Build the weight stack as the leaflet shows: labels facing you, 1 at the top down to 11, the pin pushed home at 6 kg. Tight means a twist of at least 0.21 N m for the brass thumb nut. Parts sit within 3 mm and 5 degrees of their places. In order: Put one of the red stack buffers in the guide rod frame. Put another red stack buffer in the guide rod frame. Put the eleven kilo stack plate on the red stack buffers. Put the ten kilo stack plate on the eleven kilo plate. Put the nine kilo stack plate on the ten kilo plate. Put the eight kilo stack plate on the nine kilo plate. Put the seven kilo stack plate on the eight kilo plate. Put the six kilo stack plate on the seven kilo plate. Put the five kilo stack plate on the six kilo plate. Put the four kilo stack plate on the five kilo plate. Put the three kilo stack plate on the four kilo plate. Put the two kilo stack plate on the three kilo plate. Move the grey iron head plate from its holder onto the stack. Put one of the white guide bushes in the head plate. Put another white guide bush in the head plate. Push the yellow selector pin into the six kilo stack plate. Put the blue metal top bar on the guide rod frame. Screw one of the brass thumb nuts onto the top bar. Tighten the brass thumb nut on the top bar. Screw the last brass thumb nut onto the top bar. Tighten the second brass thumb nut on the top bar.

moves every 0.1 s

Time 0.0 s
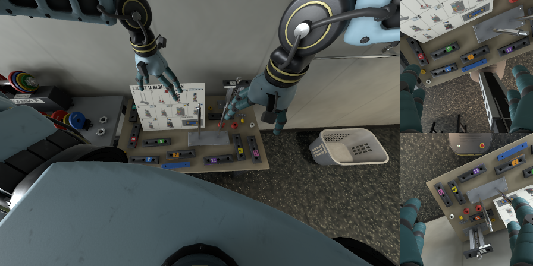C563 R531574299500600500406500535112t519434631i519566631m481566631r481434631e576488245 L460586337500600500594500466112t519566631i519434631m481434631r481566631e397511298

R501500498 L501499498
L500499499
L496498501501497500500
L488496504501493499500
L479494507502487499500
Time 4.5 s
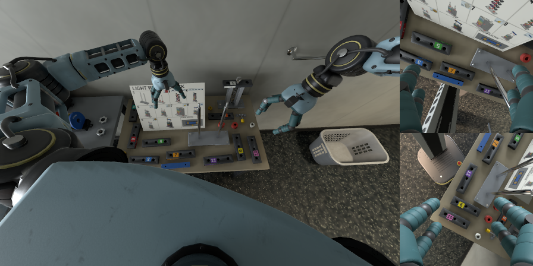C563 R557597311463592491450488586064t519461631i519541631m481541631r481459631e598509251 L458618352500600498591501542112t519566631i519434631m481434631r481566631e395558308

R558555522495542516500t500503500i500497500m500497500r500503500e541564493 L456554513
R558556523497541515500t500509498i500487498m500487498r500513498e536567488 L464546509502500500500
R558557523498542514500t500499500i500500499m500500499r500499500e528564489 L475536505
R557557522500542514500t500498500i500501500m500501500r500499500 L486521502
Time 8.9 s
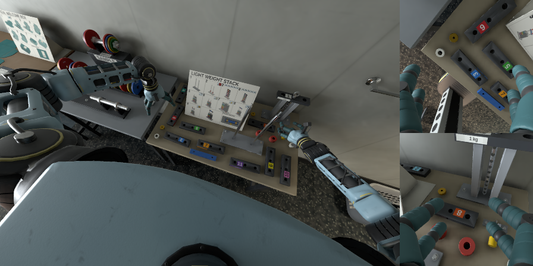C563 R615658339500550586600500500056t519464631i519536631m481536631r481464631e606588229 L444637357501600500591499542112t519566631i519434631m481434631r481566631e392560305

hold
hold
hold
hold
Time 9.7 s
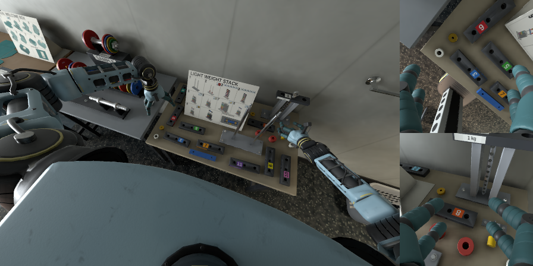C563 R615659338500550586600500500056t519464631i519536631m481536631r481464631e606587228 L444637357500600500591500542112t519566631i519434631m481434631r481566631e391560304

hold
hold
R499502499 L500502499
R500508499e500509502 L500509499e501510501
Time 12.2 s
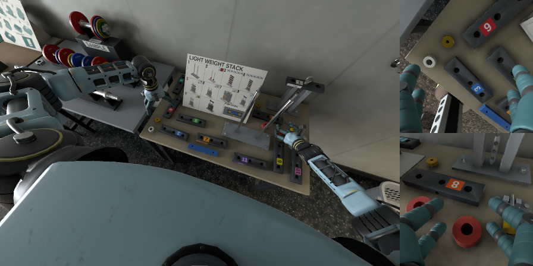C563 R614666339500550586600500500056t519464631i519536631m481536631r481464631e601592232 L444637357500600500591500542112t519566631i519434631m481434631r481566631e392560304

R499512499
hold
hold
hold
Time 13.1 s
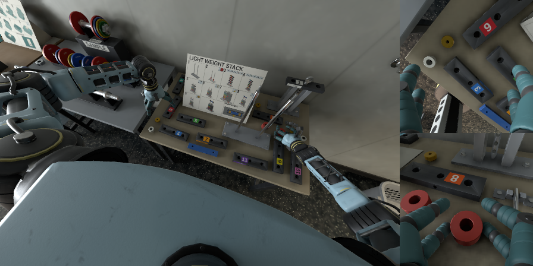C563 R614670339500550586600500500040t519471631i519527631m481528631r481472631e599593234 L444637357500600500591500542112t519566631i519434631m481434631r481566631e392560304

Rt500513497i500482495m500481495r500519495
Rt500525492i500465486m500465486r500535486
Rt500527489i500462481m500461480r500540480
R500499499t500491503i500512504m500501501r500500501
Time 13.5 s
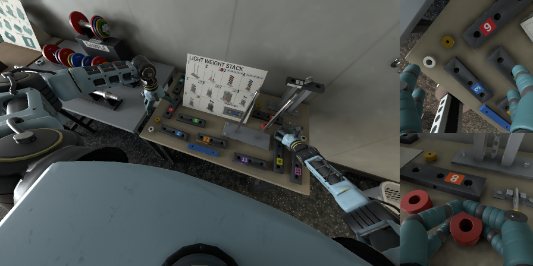C563 R614670339500550586600500500000t519491625i519502622m481524630r481475631e599593234 L444637357500600500591500542112t519566631i519434631m481434631r481566631e392560304

Rt500483506
Ri500523508
hold
Rr500502499
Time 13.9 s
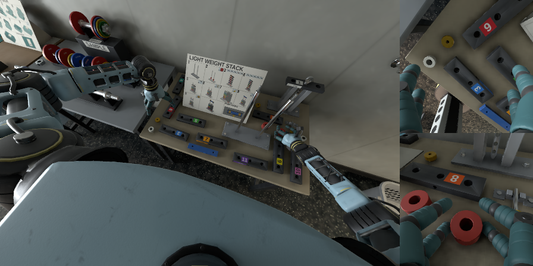C563 R614670339500550586600500500034t519475631i519524631m481527632r481473632e599593234 L444637357500600500591500542112t519566631i519434631m481434631r481566631e392560304

hold
Rr500503499
hold
Rm500498499
Rm500497499r500503499
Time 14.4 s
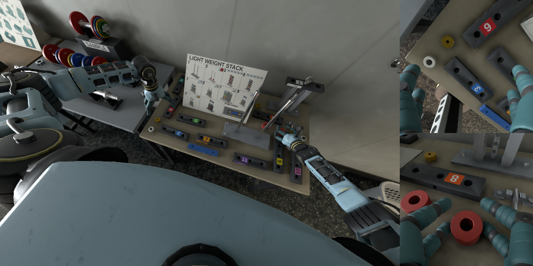C563 R614670339500550586600500500035t519474631i519525631m481527632r481473631e599593234 L444637357500600500591500542112t519566631i519434631m481434631r481566631e392560304

hold
R500498499r500504499
R500490499
R500481499
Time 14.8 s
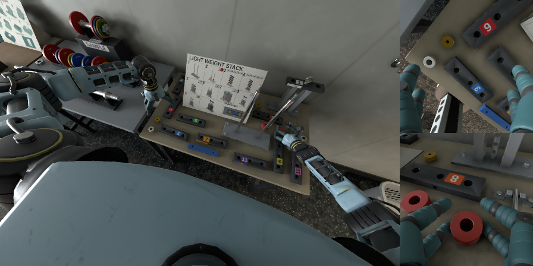C563 R614669339500550586600500500035t519474631i519525631m481527631r481474631e600593233 L444637357500600500591500542112t519566631i519434631m481434631r481566631e392560304

R499471498m500496499
R499465497
R496457495501499500500
R494450493r500504500
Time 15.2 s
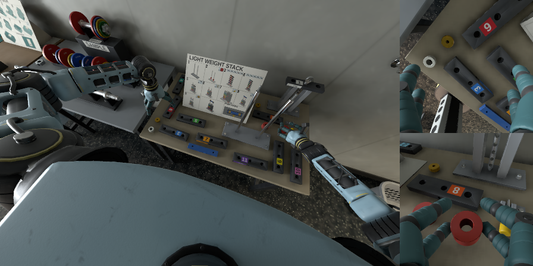C563 R613658338500551586600500499035t519474631i519525631m481526631r481474631e605588227 L444637357500600500591500542112t519566631i519434631m481434631r481566631e391560304

R491442491r500505500
R488436489
R486433489m500496499r500505499
R484432489
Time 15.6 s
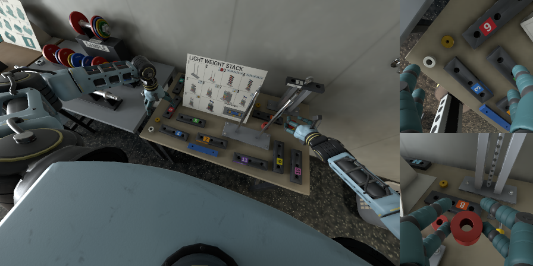C563 R610639336500550587600500500035t519474631i519525631m481527631r481474632e612579218 L444637357500600500591500542112t519566631i519434631m481434631r481566631e391560304

R483432490m500495500
R482432491
R482431491r500505499
R481432492
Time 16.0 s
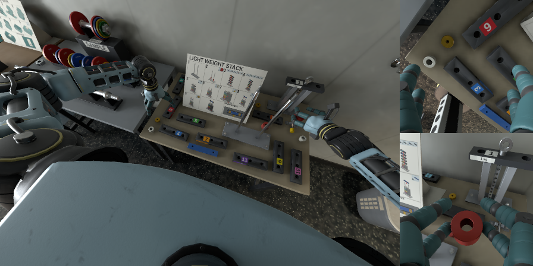C563 R605616333500550587600500500035t519474631i519525631m481527632r481474631e616568212 L444637357500600500591500542112t519566631i519434631m481434631r481566631e392560304

R480432492m500494499
R479433493
R477433493m500494498r500505498
R476433494e504480500
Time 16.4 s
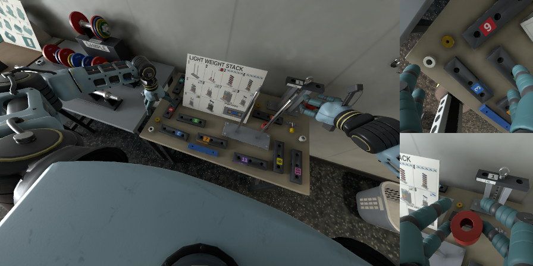C563 R598594331500550587600500500035t519474631i519525631m481526632r481474631e618560209 L444637357500600500591500542112t519566631i519434631m481434631r481566631e392560304

R474434495r500506498
R473435496
R470438496
R468443497
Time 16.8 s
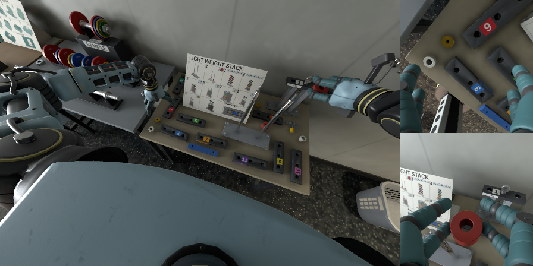C563 R589573329500550587600500500035t519474631i519525631m481526631r481474631e619556212 L444637357500600500591500542112t519566631i519434631m481434631r481566631e392560305

R469458498
R472475499m500494499
R478498500r500507499
R483517500
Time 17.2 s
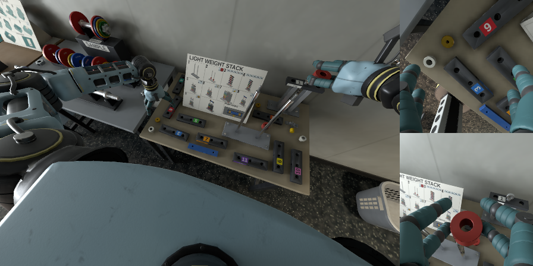C563 R580563329500550587600500500035t519474631i519525631m481526631r481474631e619558220 L444637357500600500591500542112t519566631i519434631m481434631r481566631e392560304

R489530500
R494535499500500501500
R497532499
R499525499r500507499
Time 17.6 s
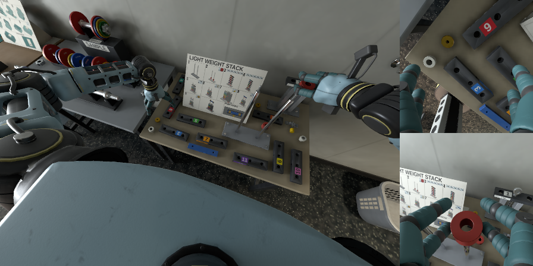C563 R577573330500550587600501500035t519474631i519525631m481526631r481474631e619562219 L444637357500600500591500542112t519566631i519434631m481434631r481566631e392560304

R499515499
R500507498m500493499
R500502498
hold
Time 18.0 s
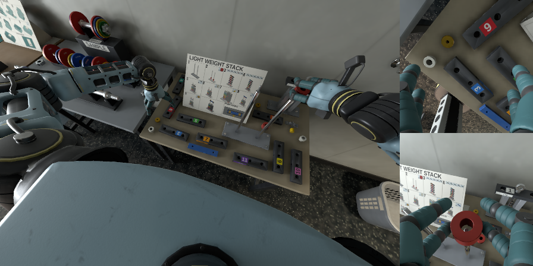C563 R577577330499550587600501500035t519474631i519525631m481526631r481474631e618563218 L444637357500600500591500542112t519566631i519434631m481434631r481566631e392560304

Rm500493498
Rr500508498
hold
R500500499
R499502501499500500500
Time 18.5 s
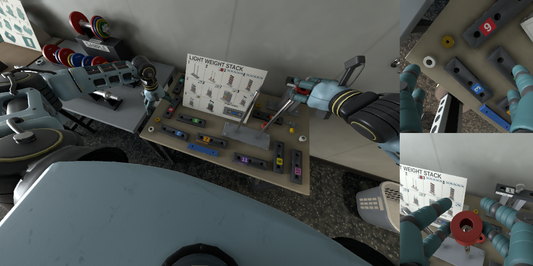C563 R577577330499550587600501500035t519474631i519525631m481526631r481474631e618563218 L444637357500600500591500542112t519566631i519434631m481434631r481566631e392560304

R499506502498500500500
R499511502
R500515501
R500517499
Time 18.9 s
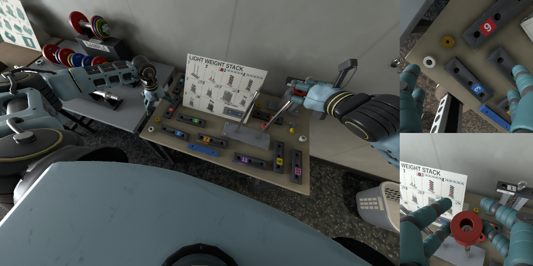C563 R577581331499552586600501500035t519474631i519525631m481526631r481474631e618564220 L444637357500600500591500542112t519566631i519434631m481434631r481566631e392560304

R500516498m500492499
R500513498
R500511499
hold
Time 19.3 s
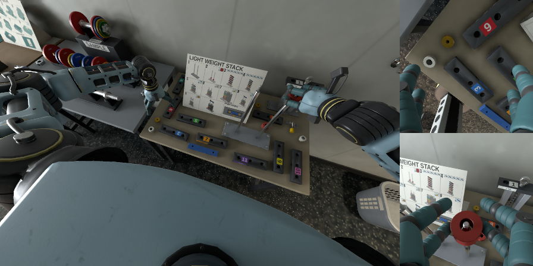C563 R577585330499552586600501500035t519474631i519525631m481526631r481474631e618566219 L444637357500600500591500542112t519566631i519434631m481434631r481566631e392560304

Rm500492498r500508498
hold
hold
hold
